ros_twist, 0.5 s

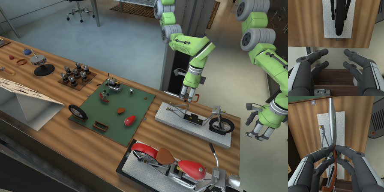R 509 -106 142, 16 -4 -99, -88 44 -16, 1, tips 18 -12 146, 18 5 146, -18 6 146, -18 -11 146. L 680 154 132, 0 0 -100, -91 42 0, 39, tips 19 27 147, 18 -28 146, -18 -27 147, -18 27 146. Base. Camera 989 -327 689, -66 1 -75, -1 100 2

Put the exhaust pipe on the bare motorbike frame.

right_twist: {linear: {x: 0.048, y: 0.124, z: -0.106}, angular: {x: -0.03, y: 0.00, z: 0.01}}
right_gripper: {position: 0.000}
right_thumb: {thumb_x: 0.000, thumb_y: 0.000, thumb_z: 0.000}
right_index: {index_x: 0.000, index_y: 0.000, index_z: 0.000}
right_middle: {middle_x: 0.000, middle_y: 0.000, middle_z: 0.000}
right_ring: {ring_x: 0.000, ring_y: 0.000, ring_z: 0.000}
left_twist: {linear: {x: 0.001, y: 0.001, z: -0.001}, angular: {x: 0.00, y: 0.00, z: 0.00}}
left_gripper: {position: 0.039}
left_thumb: {thumb_x: 0.000, thumb_y: 0.000, thumb_z: 0.000}
left_index: {index_x: 0.000, index_y: 0.000, index_z: 0.000}
left_middle: {middle_x: 0.000, middle_y: 0.000, middle_z: 0.000}
left_ring: {ring_x: 0.000, ring_y: 0.000, ring_z: 0.000}
cmd_vel: {linear: {x: 0.000, y: 0.000}, angular: {z: 0.000}}
